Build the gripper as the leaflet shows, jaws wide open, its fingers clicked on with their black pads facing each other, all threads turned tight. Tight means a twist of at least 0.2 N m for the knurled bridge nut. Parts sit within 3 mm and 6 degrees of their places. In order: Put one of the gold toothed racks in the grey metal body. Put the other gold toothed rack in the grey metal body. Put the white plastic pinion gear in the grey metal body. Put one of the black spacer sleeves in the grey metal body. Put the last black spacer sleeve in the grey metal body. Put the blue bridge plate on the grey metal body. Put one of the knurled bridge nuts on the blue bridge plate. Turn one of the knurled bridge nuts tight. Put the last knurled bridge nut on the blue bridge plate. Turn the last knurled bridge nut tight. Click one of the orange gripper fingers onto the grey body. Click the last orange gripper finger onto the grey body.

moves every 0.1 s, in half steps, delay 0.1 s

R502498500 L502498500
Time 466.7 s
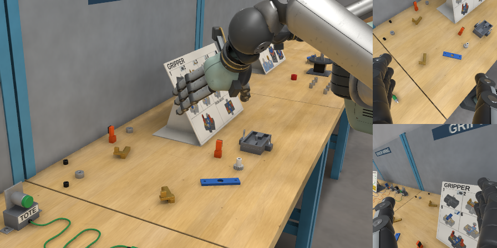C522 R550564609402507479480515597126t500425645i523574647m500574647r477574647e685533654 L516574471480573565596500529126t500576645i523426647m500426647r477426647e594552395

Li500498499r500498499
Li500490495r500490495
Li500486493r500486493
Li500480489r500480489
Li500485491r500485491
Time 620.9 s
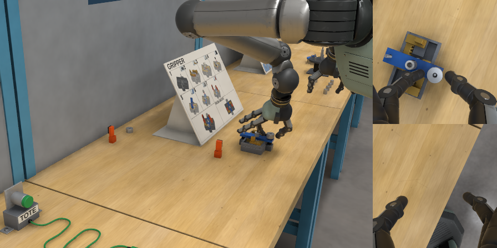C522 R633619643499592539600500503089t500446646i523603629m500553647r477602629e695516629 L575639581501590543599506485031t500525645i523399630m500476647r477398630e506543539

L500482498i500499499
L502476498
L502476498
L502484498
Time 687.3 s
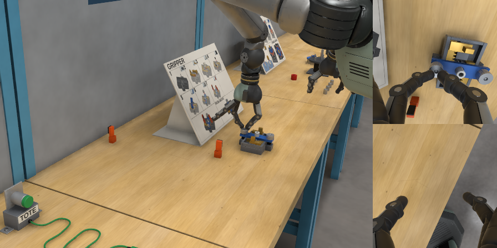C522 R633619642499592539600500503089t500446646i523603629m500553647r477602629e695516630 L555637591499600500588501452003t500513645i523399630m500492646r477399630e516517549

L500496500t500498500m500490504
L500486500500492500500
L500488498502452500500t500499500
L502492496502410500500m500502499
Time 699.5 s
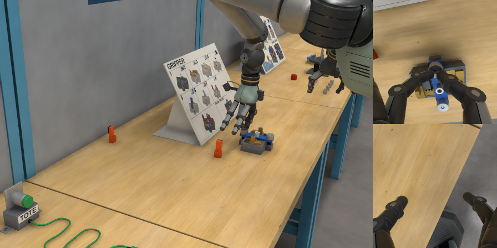C522 R633619642499592539600500503089t500446646i523603629m500553647r477602629e695517630 L555637591500600499575500566003t500512645i523399630m500491646r477399630e515519549

hold
Lm500491505
R494500496498500500500t500498500m500502500 L496508500t500502500m500489505
R477506485490504503500t500497500 L496502500t500506500m500484505
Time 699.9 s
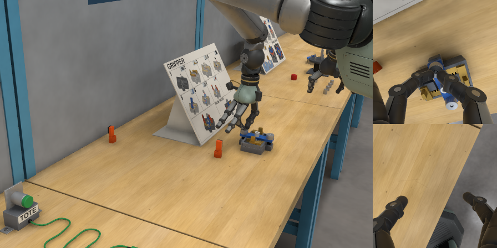C522 R633619642499592539600500503089t500446646i523603629m500553647r477602629e694517630 L555637591500600500578500562003t500512645i523399630m500492646r477399630e515519548

R454514471477508509500 L496494500t500509500m500479504
R427520453463514514500 L494486498t500511500m500474502
R408526436453518515500 L498482496500494500500t500510500m500484499
R398530429447518515500e443536508 L502486496500470500500m500499497
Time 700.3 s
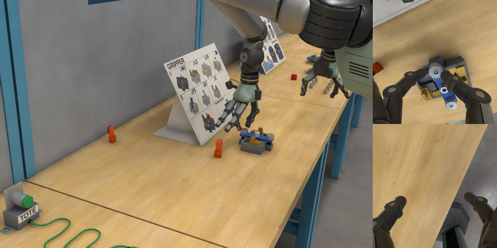C522 R624622637495597524600506496093t500444646i523603629m500554647r477602629e691519631 L555636591500600500578500562028t500520645i523399630m500474650r477399630e514518548

R398532429445518513500 L502496496500450500500m500506498
R398532431445520513500 L500500496502462500500
R396534431445520511500
R396536431443518508500
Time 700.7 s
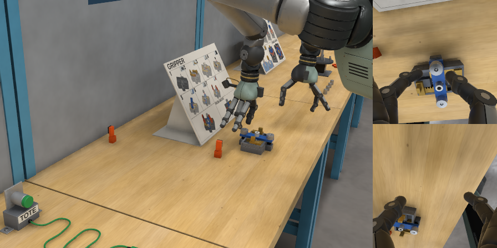C522 R602629622487598486597510478093t500444646i523603629m500554647r477602629e679529632 L555634591500600500560500580035t500526645i523399630m500473647r477399630e513519547

R400534434445518507500
R404536434448516505500
R414538440452514503500
R439542456464510502500
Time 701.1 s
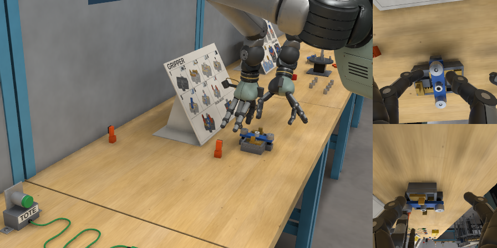C522 R577637605478582447593500462093t500444646i523603629m500554647r477602629e659549628 L555634591500600501559500581034t500526645i523399630m500475647r477399630e513519547

R462546470478508503500
R483540485490504501500
R496530494
R502514500
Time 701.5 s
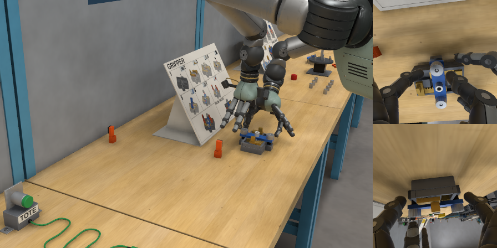C522 R569646600475573436591495458093t500443646i523603629m500554647r477602629e652557624 L555634591500600501559500581034t500526645i523399630m500475647r477399630e513519547

hold
hold
hold
Rt500502500m500499500 L504500500
Rt500506500m500495500 L508502501
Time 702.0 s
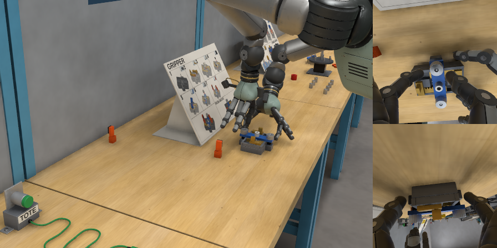C522 R569648600475573437591495458093t500443646i523603629m500554647r477602629e652557624 L555634591500600501559500580034t500526645i523399630m500475647r477399630e513519546

Rt500509500m500492500 L506504498
Rt500511500m500490500 L504506498
Rt500508499m500489500 L502508498
Rt500506499m500489500 L502510498
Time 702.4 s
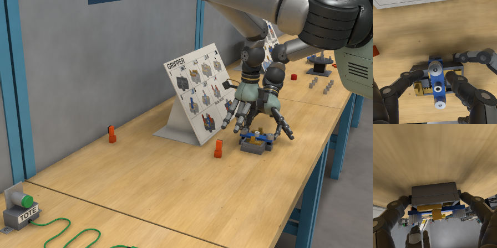C522 R569648600475573437591495458076t500452646i523603629m500546647r477602629e652557624 L555636591500600501559500581034t500526645i523399630m500475647r477399630e514520547

Rt500505500m500495500 L502512498
Rt500506500m500501500 L502514498
Rt500499500m500492499r500499501 L502514498
Rt500509499i500497503m500476496r500495504 L500512498
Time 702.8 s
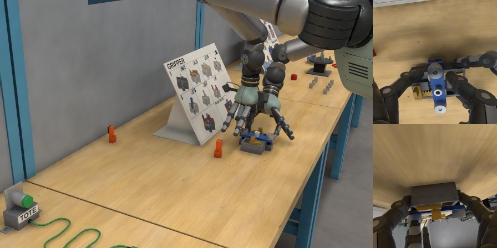C522 R569648600475573437591495458069t500456645i523603629m500543647r477602629e652557624 L556638591500600500559500581034t500526645i523399630m500475647r477399630e514522548

Rt500518497i500494505m500462490r500494505 L500508498
Rt500522496i500493506m500461489r500494505
Rt500527495i500494505m500459488r500494505
Ri500494505r500494505
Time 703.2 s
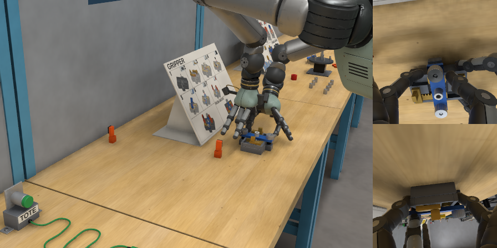C522 R569648600475573437591495458066t500456645i523597634m500540646r477597634e652557624 L555640591500600500559500581034t500526645i523399630m500475647r477399630e514523548

Rt500526495i500493505r500493505 Lt500498500i500499499m500503500r500499499
Rr500493504 Lt500494500m500506500
Rr500494504 Lt500491500m500509500
R500502498i500496502r500494504 L500498498t500489500
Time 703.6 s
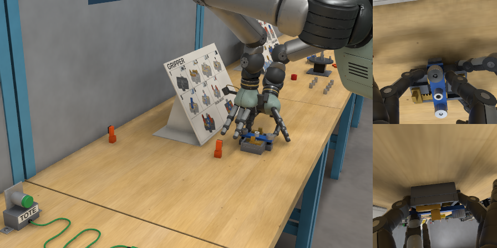C522 R569648600475573437591495458065t500457645i523590639m500540646r477588640e652557624 L555640591500600501559500581028t500524645i523399631m500478647r477399631e514523548

R500504498i500496502r500494504 Lt500497500m500506500
R502506498i500496502r500497502 L500498498t500495498m500509497
R502508498i500495503 Lt500486494i500501501m500523490r500501501
R502510498 Lt500477489i500504503m500534481r500504504
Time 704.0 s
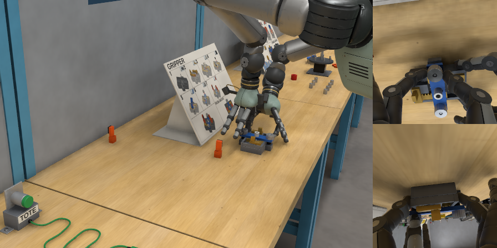C522 R569648600475573437591496459065t500457645i523586642m500540646r477583643e651557624 L555640591500600501559500581021t500521646i523399631m500482648r477399631e514523548

Ri500496502r500502499 L500498500500502500500t500476488i500507506m500535480r500507506
L500498500498520500500t500475488i500507505m500536480r500508506e498510500
L500496500498540500500i500506505r500506505e492518496
Ri500498501r500503498 L500496500500548500500i500507505r500506504
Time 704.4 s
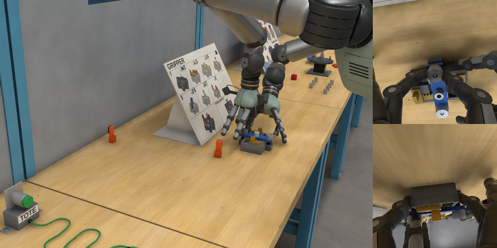C522 R569648600475573436591496459065t500457645i523581644m500540646r477586642e651557624 L555640591500600500567500574018t500519645i523407637m500483647r477407637e513525548

L500498498500550500500i500507504
L500496498500550500500t500481492i500505503m500529486
Ri500499500r500500499 L500496500500546500500t500488495i500504502m500520492
L500496500500528500500t500489496i500505503m500518493r500497498
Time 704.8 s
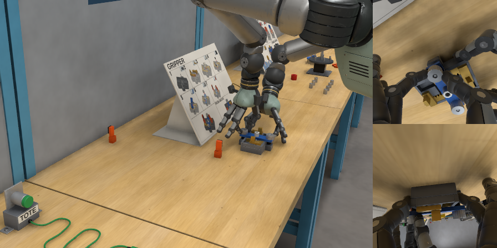C522 R569648600475573436591496459065t500457645i523579645m500540646r477588641e651557623 L555640591500600500589500545018t500519645i523414641m500483647r477415643e514524548

Ri500499500r500497501
Ri500499500r500494503
Rr500493504 Lt500487495i500501500m500520492
Lt500484494m500523490
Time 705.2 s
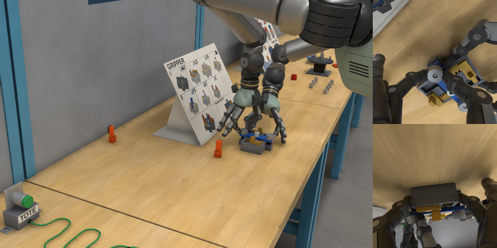C522 R569648600475573436591495459065t500457645i523578645m500540646r477585642e651557623 L555640591500600500593500537019t500520645i523418644m500483647r477415643e514524548

Rr500495502 Lt500482493m500527488
Lt500480491i500502501m500530485
Lt500481492i500503501m500528486
Lt500488495i500504502m500519492r500497498
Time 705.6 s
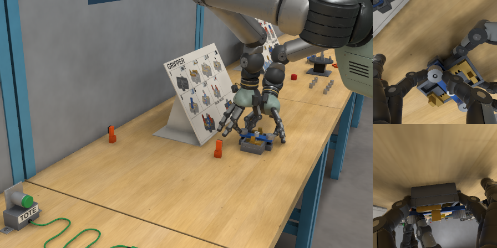C522 R569648600475573436591495459065t500457645i523577645m500540646r477577645e651557623 L555640591500600500593500537019t500519645i523419644m500483647r477415643e514524548

Lt500488496m500518493
hold
L502496500t500488496
L502496500500508500500
L500496500500522500500
L500496500500532500500
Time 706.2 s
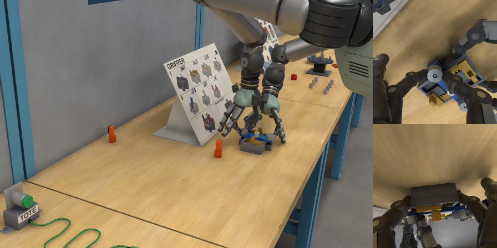C522 R569648600475573436591495459065t500457645i523577645m500540646r477577645e651557623 L555640591500600500594500533019t500520645i523422646m500482647r477415643e514523548

L500496500498536500500
L502496500498528500500
hold
Lt500487495m500520492r500496498
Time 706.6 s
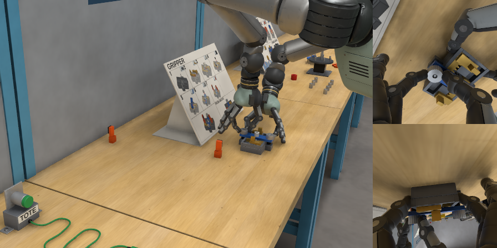C522 R569648600475573436591495459065t500457645i523577645m500540646r477577645e651557623 L555640591500600500599500512019t500519645i523422646m500483647r477415643e515522549

Lt500485494m500524489
Lt500482493m500527487
L500496500500508500500t500479491m500532484
L500496500500522500500t500477489m500534481r500501500
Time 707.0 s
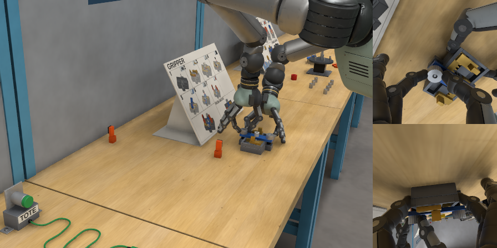C522 R569648600475573436591495459065t500457645i523577645m500540646r477577645e651557623 L555640591500600500599500510018t500519645i523422646m500483647r477412640e515522549

L502496500500532500500t500476489m500536480e494508496
L502496498500536500500t500478490m500532483r500502501
L502496498500528500500t500485494i500501500m500524489r500505503
Lt500484494m500525489r500506503
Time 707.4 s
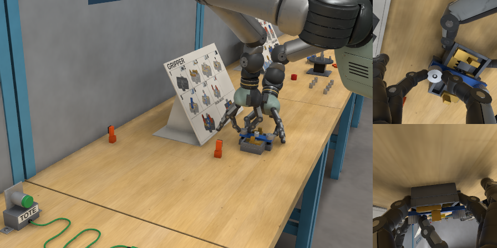C522 R569648600475573436591495459065t500457645i523577645m500540646r477577645e651557624 L555640591500600500599500489018t500519645i523423646m500483647r477414641e514523549

L502496500500504500500t500482492m500528486r500504502
Lt500480491i500499500m500532484r500502501
Lt500477489m500535481r500502501
L500496498500512500500t500476489m500536480
L500496500500534500500
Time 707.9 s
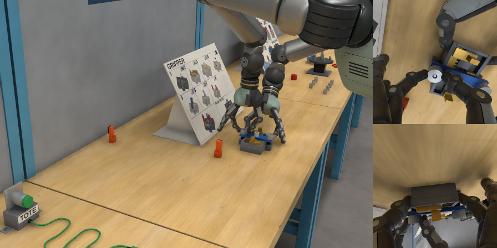C522 R569648600475573436591495459065t500457645i523577645m500540646r477577645e651557624 L555640591499600500599501486018t500519645i523422646m500483647r477419644e515522549

L502496500500538500500i500500499
L502496500500522500500
hold
hold
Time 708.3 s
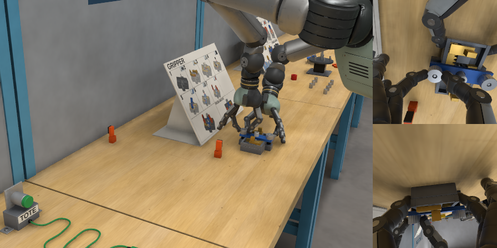C522 R569648600475573436591495459065t500457645i523577645m500540646r477577645e651557624 L555640591499600500594501466017t500518645i523423645m500483647r477420645e515521550

L500496500500512500500
L500496500498522500500
L502496500498516500500
L502496500500506500500
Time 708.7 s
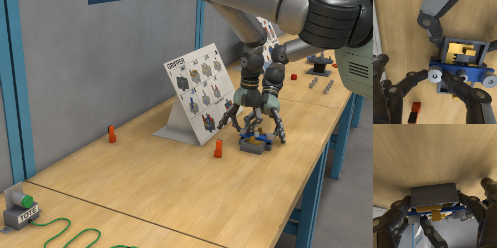C522 R569648600475573436591495459065t500457645i523577645m500540646r477577645e651557624 L555640591499600500590500457017t500518645i523422645m500483647r477420645e516520550

hold
hold
R504508498500500500500 Lt500488495m500519492
Lt500499500m500501500
Lt500501500m500499500
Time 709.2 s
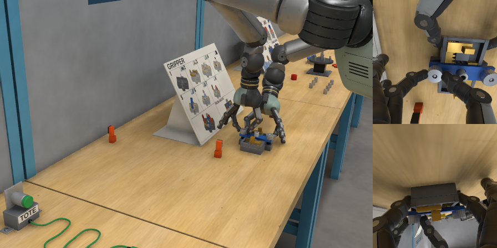C522 R569648600475573436591495459065t500457645i523577645m500540646r477577645e651557624 L555640592499600500590501457019t500519645i523422645m500482647r477420645e516520550

hold
L500498498t500500499m500500499
Lt500501499i500498499m500500499r500499499
Lt500505499i500495498m500495499r500496498
Lt500507500i500486493m500493500r500487492
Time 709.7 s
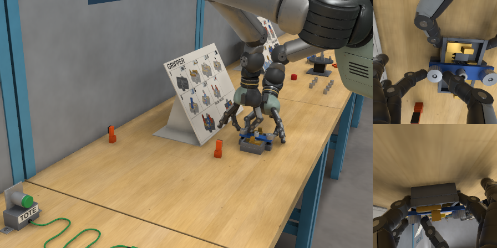C522 R569648600475573436591495459065t500457645i523577645m500540646r477577645e651558624 L555640592500600500590500456024t500522645i523421644m500480647r477419644e516520550

Li500483491m500495500r500486492
Lt500502500i500487491m500498500r500487491
Li500489492r500489491
Li500496496r500492493
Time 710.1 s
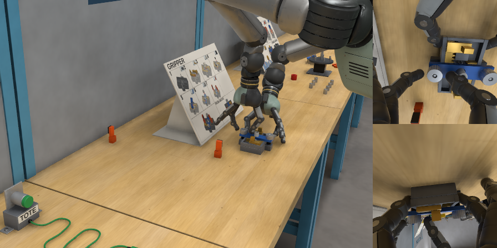C522 R569648600475573436591495459065t500457645i523577645m500540646r477577645e651558624 L555640592500600500590500456034t500526645i523404635m500475647r477404634e516520550

Li500492493r500494495
Li500495496
Lr500498499
hold
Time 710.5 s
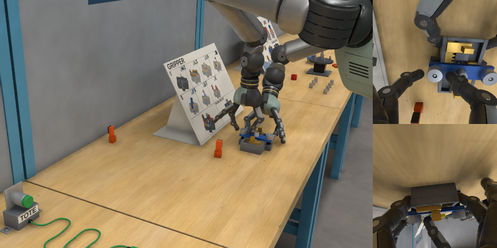C522 R569648600475573436591495459065t500457645i523577645m500540646r477577645e651558624 L555640592500600500590500456033t500526645i523397629m500475647r477398629e516520550

L500500498500482500500
L500500498502446500500i500499499
L500498498502422500500
L502498498502414500500
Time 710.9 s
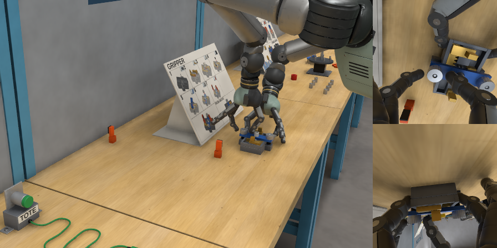C522 R569648600475573436591495459065t500457645i523577645m500540646r477577645e651558624 L555640591499600500598501481033t500526645i523399630m500475647r477397629e515522549

L502500496502414500500i500498498
L502500498502412500500
L502500498502412500500
L500498498502414500500
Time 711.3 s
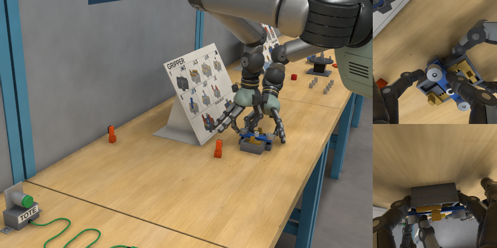C522 R569648600475573436591495459065t500457645i523577645m500540646r477577645e651558624 L555640591499600500585500552033t500526645i523399631m500475647r477397629e512528547

L502500498502434500500
L502500498500468500500
hold
L500498500500500500500
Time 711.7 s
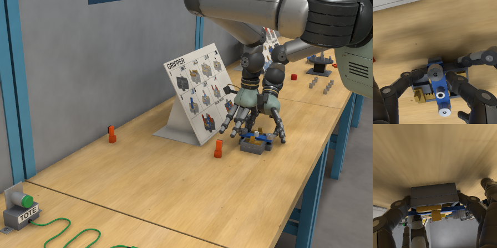C522 R569648600475573436591495459065t500457645i523577645m500540646r477577645e651558624 L555640591500600500565500576033t500526645i523399631m500475647r477397629e511530546

hold
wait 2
L500502498
hold
hold
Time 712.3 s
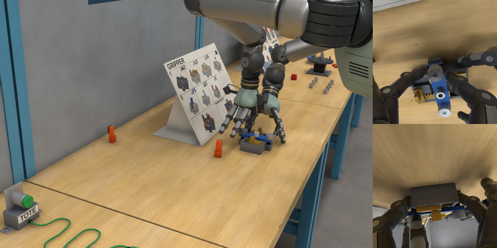C522 R569648600475573436591495459065t500457645i523577645m500540646r477577645e651558624 L555640591500600500566500575033t500526645i523399631m500475647r477397629e511530546

hold
Lt500497500i500498498m500504500
L500498500t500494500m500507500
Lt500491500m500510500
L500500500t500492500i500498498
Lt500495498i500499499m500508497r500501501
